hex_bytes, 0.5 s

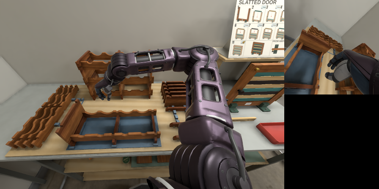R -169 331 342, -2 100 0, -93 -2 36, 15, tips 12 25 104, 20 53 105, 5 54 105, -8 34 55, -18 33 50. Base. Head -42 42. Camera 1351, 0 67 74, 100 0 0

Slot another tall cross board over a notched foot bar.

3E83EC7397F77EBC6BCDF800800800800800800800800800800800800800800800800800800800800
